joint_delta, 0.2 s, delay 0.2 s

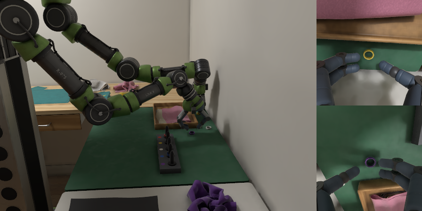R joints -24 28 80 -18 -71 -153, 651 1 23, 0 0 -100, -100 5 0, 34, tips 0 -26 129, 12 25 131, -12 25 131. L joints -5 45 51 -40 -95 -90, 726 233 29, 3 0 -100, 3 100 0, 34, tips 0 26 129, 12 -25 131, -12 -25 131. Torso joints 554. Base. Camera 465 -1064 509, 3 94 -33, 100 -4 -2

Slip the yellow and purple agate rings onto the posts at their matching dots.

R500496482497521508499t500500500i500500500m500500500 L500502463502527523499t500500500i500500500m500500500 B500500500
